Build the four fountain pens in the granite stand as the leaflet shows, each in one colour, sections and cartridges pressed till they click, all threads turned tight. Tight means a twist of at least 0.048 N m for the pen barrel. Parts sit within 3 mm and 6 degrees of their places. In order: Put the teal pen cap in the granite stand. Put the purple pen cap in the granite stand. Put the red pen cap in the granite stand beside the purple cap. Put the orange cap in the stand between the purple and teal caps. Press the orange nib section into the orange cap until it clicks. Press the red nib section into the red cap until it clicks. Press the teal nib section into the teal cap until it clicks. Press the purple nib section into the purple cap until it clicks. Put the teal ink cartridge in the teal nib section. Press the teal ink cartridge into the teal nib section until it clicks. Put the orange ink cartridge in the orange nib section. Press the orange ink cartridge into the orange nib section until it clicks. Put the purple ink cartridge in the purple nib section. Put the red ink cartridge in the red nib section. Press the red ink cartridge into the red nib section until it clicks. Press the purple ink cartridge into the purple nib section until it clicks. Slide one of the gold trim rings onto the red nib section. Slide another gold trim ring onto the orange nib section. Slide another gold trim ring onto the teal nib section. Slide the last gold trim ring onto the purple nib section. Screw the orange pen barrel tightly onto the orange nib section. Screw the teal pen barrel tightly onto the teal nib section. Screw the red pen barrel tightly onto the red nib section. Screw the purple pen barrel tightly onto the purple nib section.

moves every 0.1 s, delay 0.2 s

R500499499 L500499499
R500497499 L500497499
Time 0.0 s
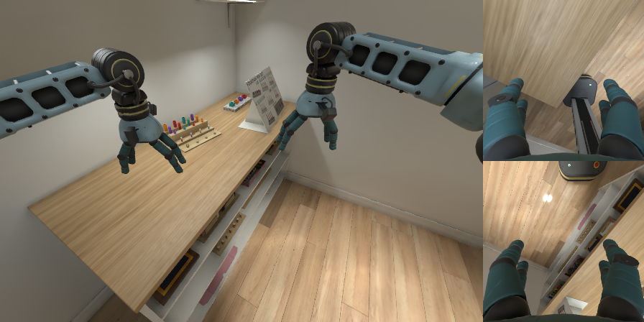C539 R544570352500600500400500499112t519434631i519566631m481566631r481434631e584527288 L445578341500600500600500501112t519566631i519434631m481434631r481566631e400536280 E499538

R500491499e498492501 L500491499e501491501
R500482498e499483501 L501482499e501482501
R500473498e498475501 L501473498e501475501
R501467498e497473501 L501467498e502472501
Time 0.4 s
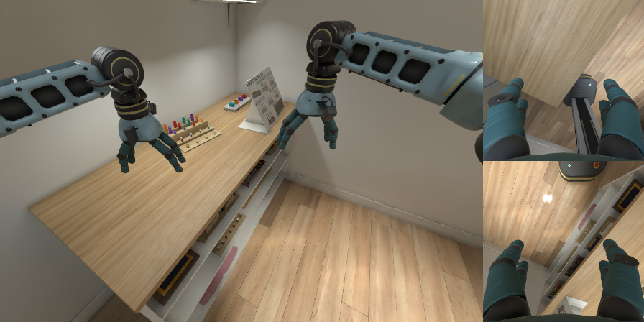C539 R544569352500600500400500499112t519434631i519566631m481566631r481434631e584529288 L445578341500600500600500501112t519566631i519434631m481434631r481566631e400537280 E499538

R501468498e497473501 L500468498e502473501
R500471499e497474501 L500471499e502473501
R500474499e498475501 L500474499e501475501
R500477499e499476501 L500476499e501475501
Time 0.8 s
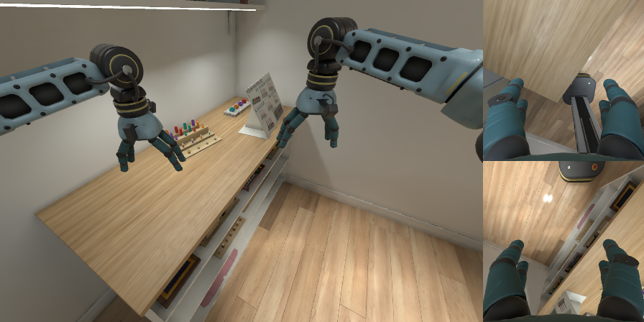C539 R544568353500600500400500499112t519434631i519566631m481566631r481434631e583528288 L445577340500600500600500501112t519566631i519434631m481434631r481566631e400536280 E499538

R501483498e501479502 L500482499e500479501
R501491498
hold
R500499499
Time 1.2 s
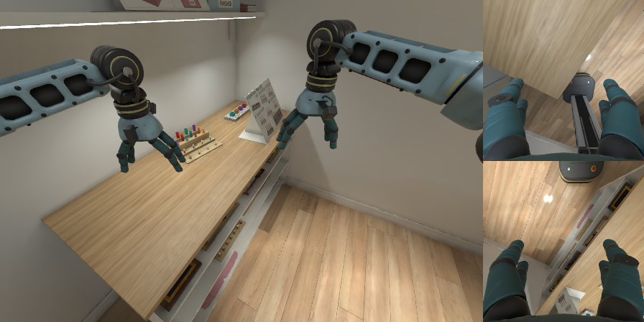C539 R544570352500600500400500499112t519434631i519566631m481566631r481434631e584528288 L445579341500600500600500501112t519566631i519434631m481434631r481566631e400536280 E499538

hold
hold
hold
B500499501
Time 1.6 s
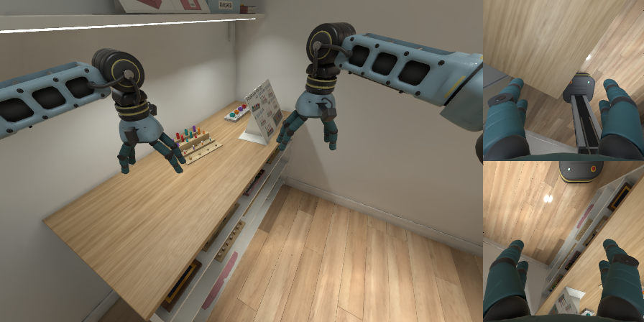C539 R544570352500600500400500499112t519434631i519566631m481566631r481434631e584528288 L445579340500600500600500501112t519566631i519434631m481434631r481566631e400536280 E499538

B500497504
B501493509
B502488515
B502484521
B503480527
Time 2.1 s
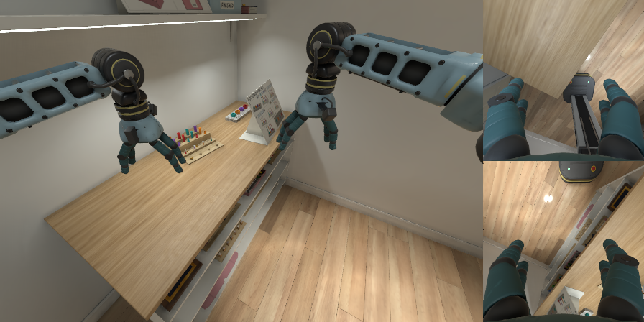C539 R544570352500600500400500499112t519434631i519566631m481566631r481434631e585528289 L445579341500600500600500501112t519566631i519434631m481434631r481566631e401536280 E499538

B504476532
B504472538
B505468543
B506464547
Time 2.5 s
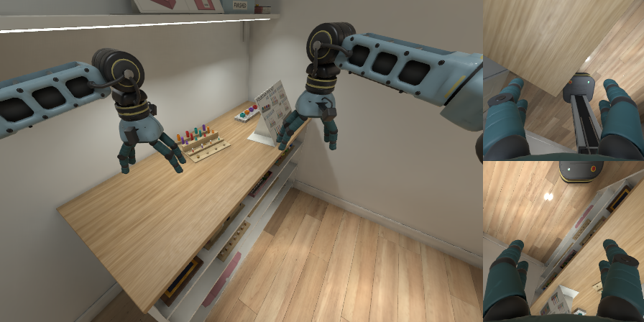C539 R544570352500600500400500499112t519434631i519566631m481566631r481434631e584528290 L445579341500600500600500501112t519566631i519434631m481434631r481566631e400536279 E499538

B507460552
B507457556
B508454561
B509452565
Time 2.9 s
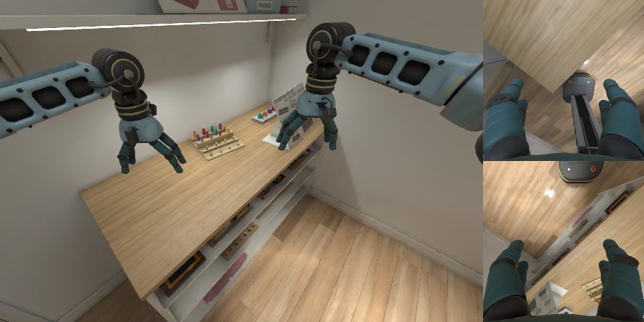C539 R544570353500600500400500499112t519434631i519566631m481566631r481434631e585528290 L445579341500600500600500501112t519566631i519434631m481434631r481566631e401536278 E499538

B509449569
B510446572
B511443575
B511441577
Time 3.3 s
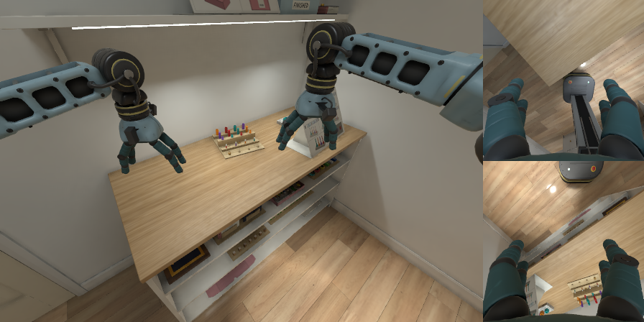C539 R544570353500600500400500499112t519434631i519566631m481566631r481434631e585528291 L445579341500600500600500501112t519566631i519434631m481434631r481566631e401536278 E499538

B511440580
B512439582
B513437584
B513436585
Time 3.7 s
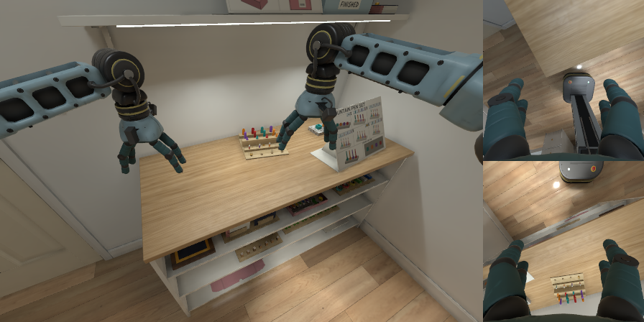C539 R544570353500600500400500499112t519434631i519566631m481566631r481434631e583528289 L445578341500600500600500501112t519566631i519434631m481434631r481566631e399536281 E499538

B513436586
B513435587
B513435587
B513435587
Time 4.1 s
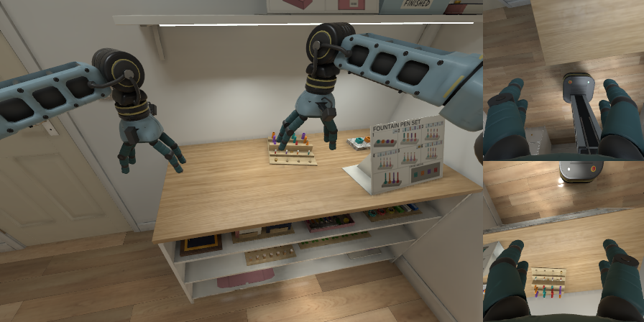C539 R544570353500600500400500499112t519434631i519566631m481566631r481434631e584528292 L445579341500600500600500501112t519566631i519434631m481434631r481566631e401536278 E499538

B513435586
B512436585
B512437584
B512439583
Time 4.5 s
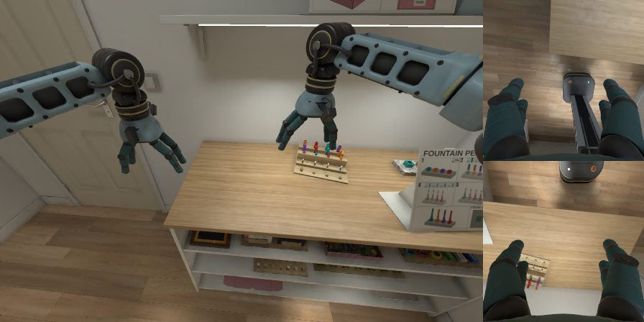C539 R544570353500600500400500499112t519434631i519566631m481566631r481434631e583528288 L445579341500600500600500501112t519566631i519434631m481434631r481566631e400536281 E499538

B512440581
B511442578
B511443575
B510446571
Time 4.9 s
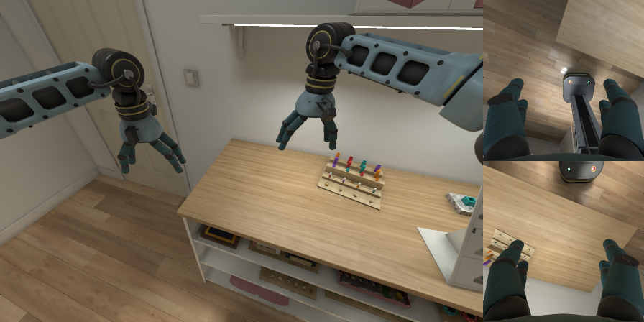C539 R544570353500600500400500499112t519434631i519566631m481566631r481434631e584528291 L445579341500600500600500501112t519566631i519434631m481434631r481566631e401536278 E499538

B510448568
B509451565
B508454561
B507458557
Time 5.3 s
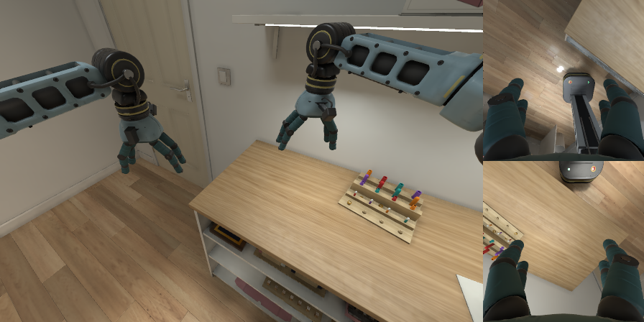C539 R544570353500600500400500499112t519434631i519566631m481566631r481434631e584528291 L445578341500600500600500501112t519566631i519434631m481434631r481566631e400536278 E499538

B507461552
B506464548
B505468543
B504472537
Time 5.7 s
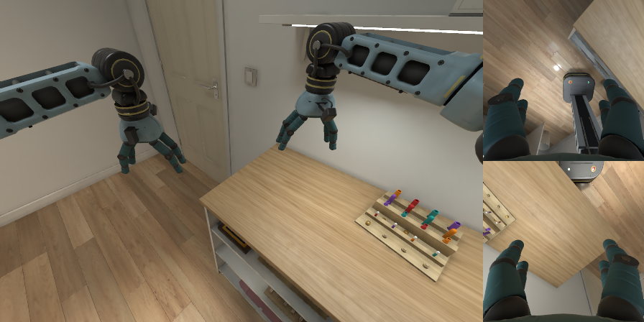C539 R544570353500600500400500499112t519434631i519566631m481566631r481434631e584528290 L445578341500600500600500501112t519566631i519434631m481434631r481566631e400536279 E499538

B503476532
B503480527
B502484521
B502488515
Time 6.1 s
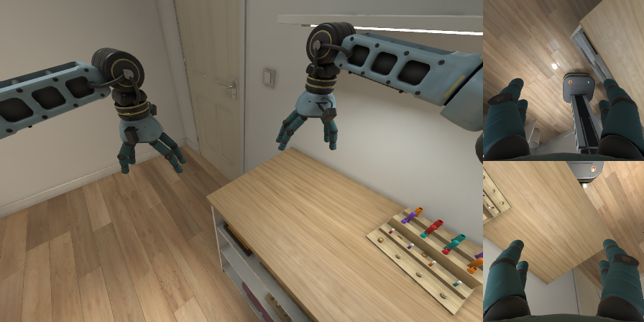C539 R544570352500600500400500499112t519434631i519566631m481566631r481434631e584528289 L445578340500600500600500501112t519566631i519434631m481434631r481566631e399536279 E499538

B501492510
hold
hold
hold
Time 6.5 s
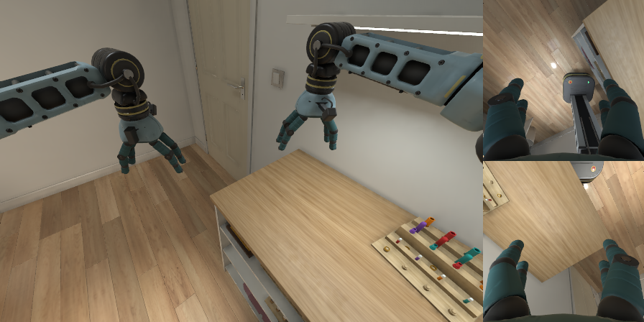C539 R544570352500600500400500499112t519434631i519566631m481566631r481434631e583527288 L445578340500600500600500501112t519566631i519434631m481434631r481566631e399536280 E499538

hold
hold
hold
E499500
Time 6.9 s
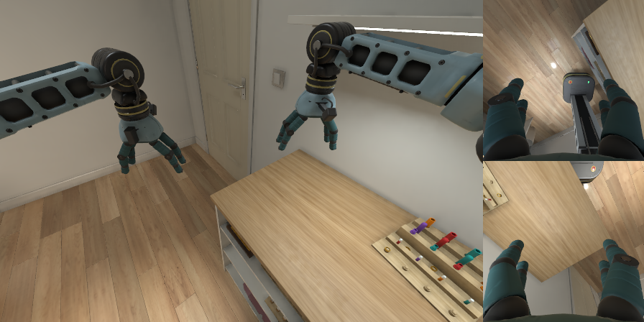C539 R544570352500600500400500499112t519434631i519566631m481566631r481434631e584528288 L445579341500600500600500501112t519566631i519434631m481434631r481566631e400536280 E499538

E484501
E456503
E421505
E392507
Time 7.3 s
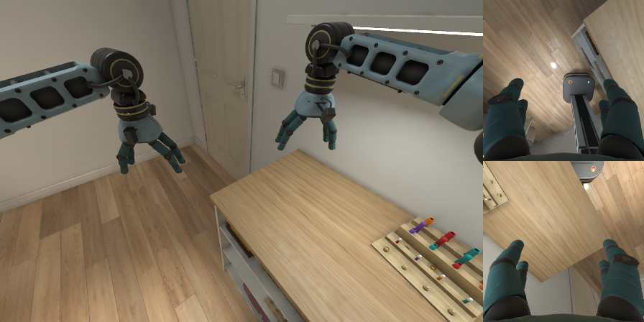C540 R540570354500600500400500496112t519434631i519566631m481566631r481434631e582527290 L442578339500600500600500504112t519566631i519434631m481434631r481566631e398536277 E497539

E377508
E378508
E397506
E431504
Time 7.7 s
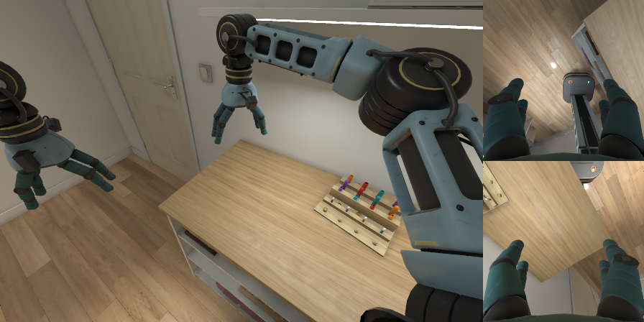C541 R482569359500600500412500453112t519434631i519566631m481566631r481434631e547527320 L400578303500600500588500547112t519566631i519434631m481434631r481566631e387535228 E472540

hold
hold
hold
hold
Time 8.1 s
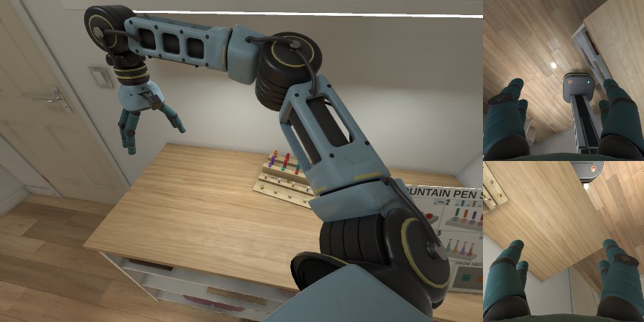C542 R444569347500600500429500429112t519434631i519566631m481566631r481434631e518526329 L382577270500600500571500571112t519566631i519434631m481434631r481566631e391535195 E455541

hold
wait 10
R506495502500501500500t500502500i500498500m500498500r500502500
R512492506501503501500t500512500i500488500m500488500r500512500
R523497512501506501500
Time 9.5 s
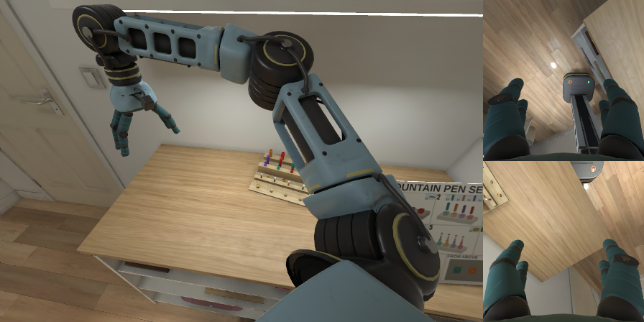C542 R443568347500600500430500429112t519434631i519565631m481565631r481435631e517526329 L382577269500600500570500571112t519566631i519434631m481434631r481566631e392535194 E454541

R533508518502508502500t500511500i500489500m500489500r500511500
R540517523502510502500t500511499i500490499m500490499r500510499
R543520526503511502500t500511500i500489500m500489500r500511500
R544521526503512502500t500511500i500489500m500489500r500511500
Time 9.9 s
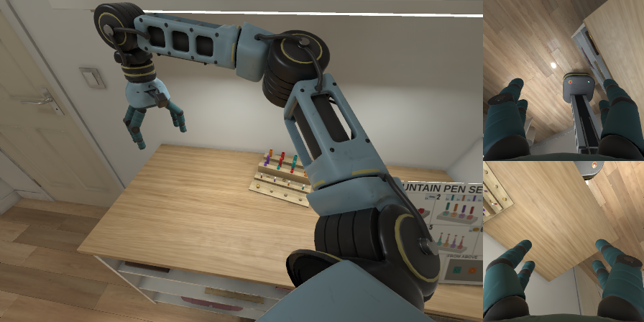C542 R452570353498600502424500435088t519448631i519552631m481552631r481448631e527527333 L382577269500600500570500571112t519566631i519434631m481434631r481566631e392535194 E454541

R544521525503512502500t500512500i500488500m500488500r500512500
R544522525502512502500t500512500i500489500m500489500r500511500
R544521525503511501500t500512500i500489500m500489500r500511500
R544521525503511501500t500512500i500488500m500488500r500512500
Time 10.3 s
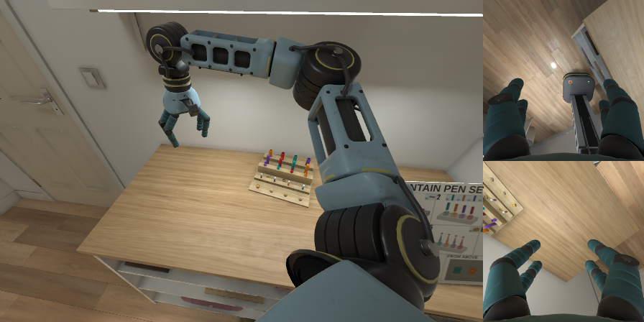C542 R469578363496600506414499448057t519465631i519538631m481538631r481462631e543532336 L381577269500600500570500571112t519566631i519434631m481434631r481566631e392535194 E454541

R544521525503512501500t500512500i500488500m500488500r500512500
R544521524503512501500t500505500i500488500m500488500r500512500e532515498
R543521524503512501500t500505500i500494500m500494500r500506500e531515496
R543521524504511501500t500501500e530516495
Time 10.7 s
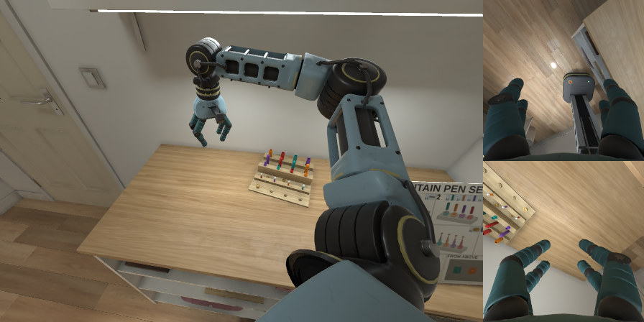C542 R482585371495599510409499459035t519476631i519527632m481527632r481473632e556538336 L381577269500600500570500571112t519566631i519434631m481434631r481566631e391535194 E454541

R543521524504512501500t500508498i500491497m500491497r500509497
R543521524504512500500t500501499i500498499m500498499r500502499
R543522524503512500500t500506498i500489497m500489497r500511497
R543522524503511500500t500498501i500502501m500502501r500498501
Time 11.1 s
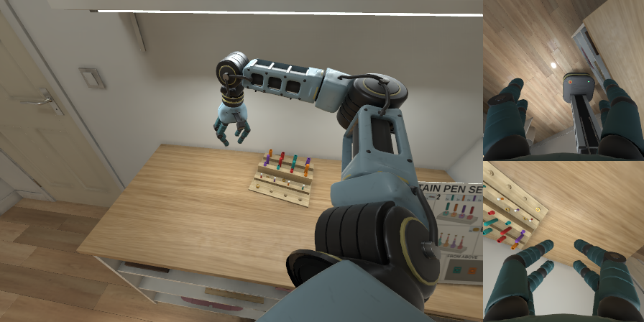C542 R497593380495599515404499472023t519481630i519520630m481520630r481480630e567544334 L381577269500600500570500571112t519566631i519434631m481434631r481566631e391535194 E454541

R543521524504511500500t500498501i500502501m500502501r500498501
R543521524504512500500
R544521524504512500500
R543521523504512500500
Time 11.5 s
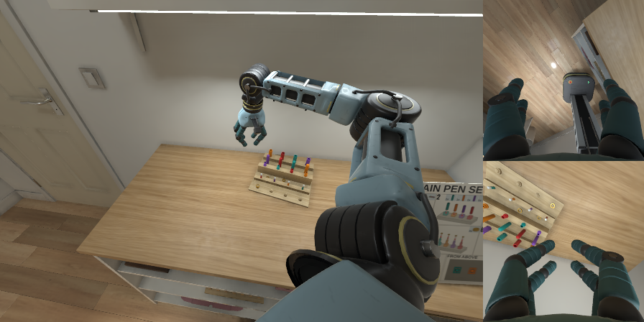C542 R514602390497598519401500488026t519479631i519521631m481521631r481479631e574551331 L381577269500600500570500571112t519566631i519434631m481434631r481566631e391535194 E454541

R543520523504512500500
R543521523504512500500
R543521524504512500500
R543521524504511499500
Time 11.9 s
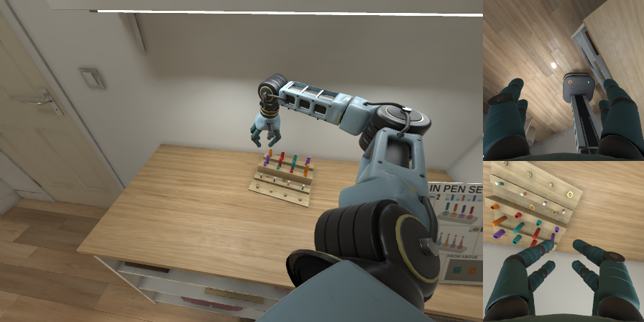C542 R527608398500597523400500500026t519479631i519521631m481521631r481479631e579556328 L381577269500600500570500571112t519566631i519434631m481434631r481566631e391535194 E454541

R542521523504511499500
R542520523504512499500
R542520523505512499500
R543521523505512499500
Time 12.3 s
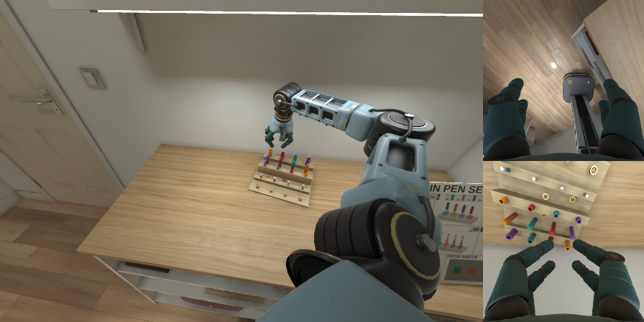C542 R544617407504596527401500516026t519479631i519521631m481521631r481479631e581558327 L381577269500600500570500571112t519566631i519434631m481434631r481566631e391535194 E454541

R543521523504511499500
R542520523504511499500
R539521522504511499500
R531523518504509499500
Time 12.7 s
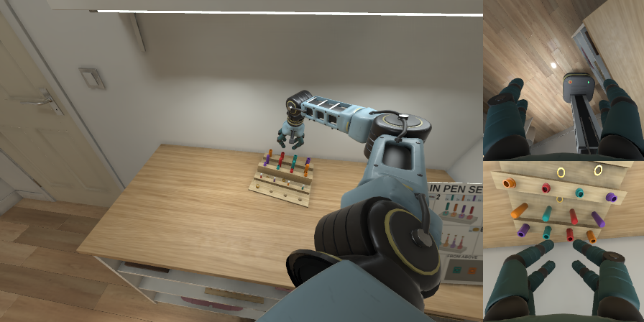C542 R558624415508595530404500528026t519479631i519521631m481521631r481479631e580558327 L381577269500600500570500571112t519566631i519434631m481434631r481566631e391535194 E454541

R523525513503507499500
R513524507502504499500
R505521502
R501514499e493505504
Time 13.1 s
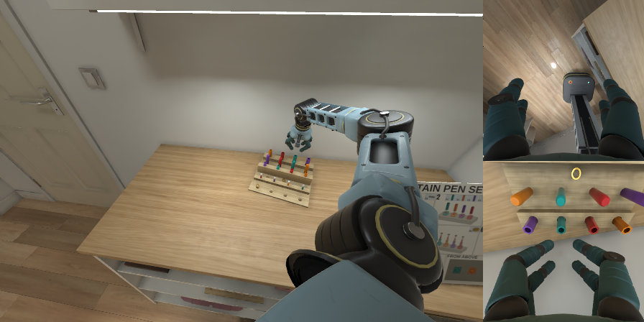C542 R567633420512594532407500536026t519479631i519521631m481521631r481479631e575558331 L381577269500600500570500571112t519566631i519434631m481434631r481566631e391535194 E454541

Re496504502
hold
hold
hold
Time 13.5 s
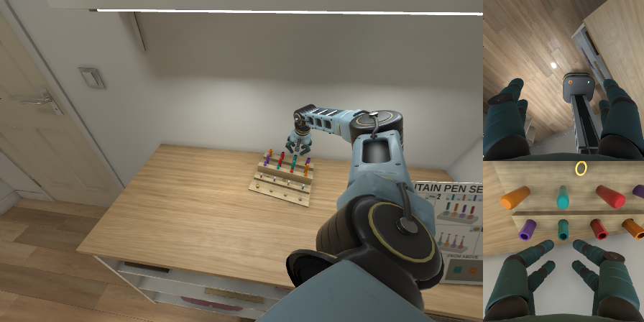C542 R567636421513594532407500537026t519479631i519521631m481521631r481479631e574559331 L381577269500600500570500571112t519566631i519434631m481434631r481566631e391535194 E454541

R499504497
R498509495
R498513495
R499513497
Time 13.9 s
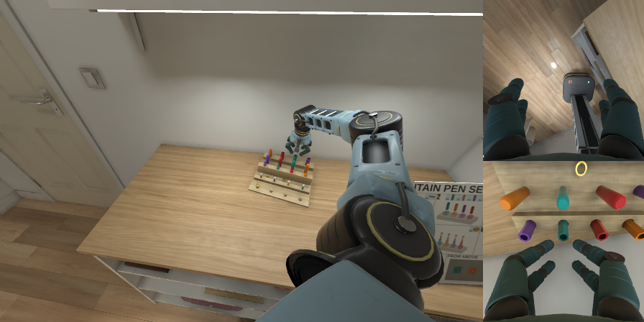C542 R567638420513594532407500537026t519479631i519521631m481521631r481479631e574560331 L381577269500600500570500571112t519566631i519434631m481434631r481566631e391535194 E454541

R500509498
hold
hold
Rt500505500i500495500m500495500r500505500
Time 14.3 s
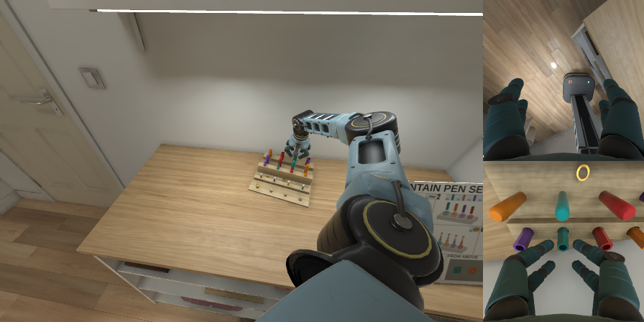C542 R567642420513594532407500537026t519479631i519521631m481521631r481479631e573560332 L381577269500600500570500571112t519566631i519434631m481434631r481566631e391535194 E454541

hold
Rt500505500
Rt500505500i500495500m500495500r500505500
Rt500505500i500495500m500495500r500505500
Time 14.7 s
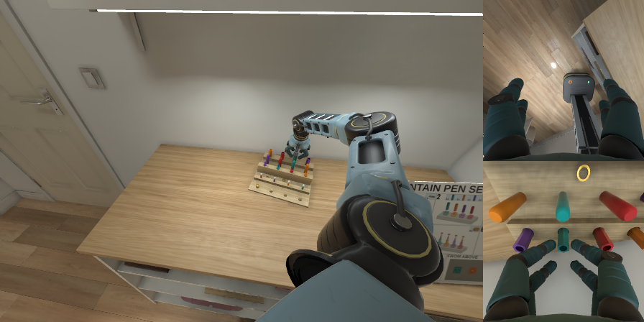C542 R567642420512594532407500537018t519483631i519517631m481517631r481483631e573560332 L381577269500600500570500571112t519566631i519434631m481434631r481566631e391535194 E454541

Rt500505500
Rt500499500i500501500m500495500r500505500
Ri500500499m500495500r500505500
Rt500499499m500495500r500505500
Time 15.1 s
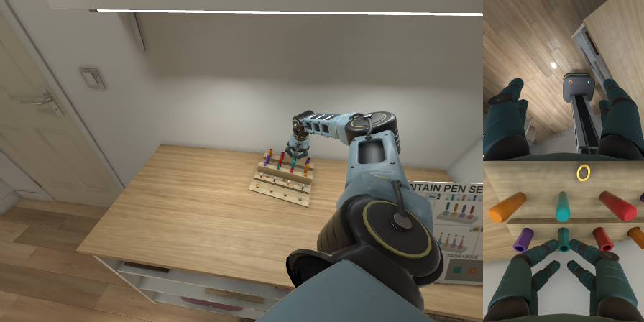C542 R567642420512594532407500537014t519486632i519516632m481512631r481488631e573560332 L381577269500600500570500571112t519566631i519434631m481434631r481566631e391535194 E454541

Rm500495500r500505500
Rm500495500r500505500
Rt500502499i500497499m500497499r500503499
Rt500507497i500489496m500491495r500509495
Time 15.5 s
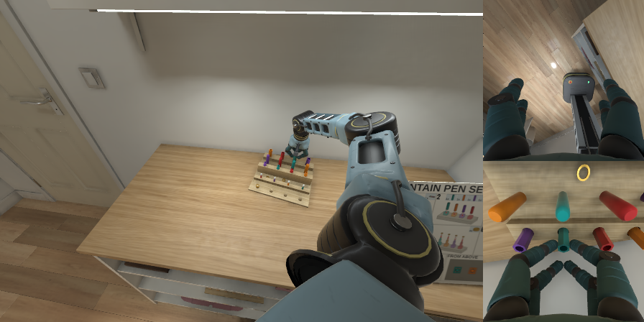C542 R567642420512594532407500537015t519485631i519516631m481507631r481493631e573560332 L381577269500600500570500571112t519566631i519434631m481434631r481566631e391535194 E454541

Rt500511496i500483493m500485491r500515491
Rt500512495i500482492m500483490r500517490
Rt500511496
hold
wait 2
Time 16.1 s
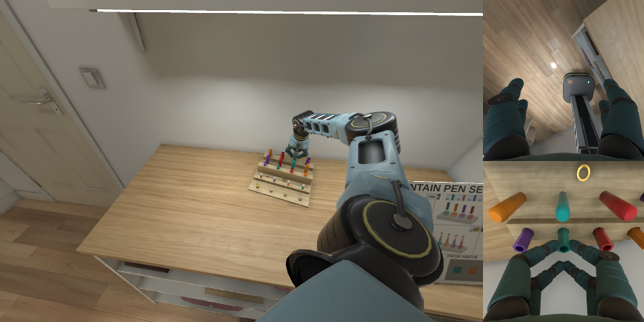C542 R567642420512594532407500537011t519487630i519514630m481505630r481495630e573560332 L381577269500600500570500571112t519566631i519434631m481434631r481566631e391535194 E454541

hold
R499498497
hold
hold
R500498498
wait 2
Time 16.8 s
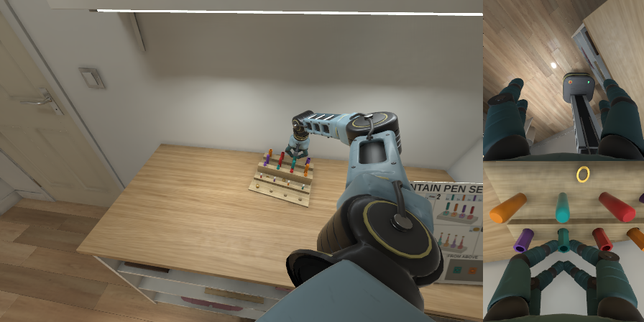C542 R567641419513594532407500537011t519487630i519514630m481505630r481495630e573560332 L381577269500600500570500571112t519566631i519434631m481434631r481566631e391535194 E454541

R500490498
R500482498
R500483498
hold
hold
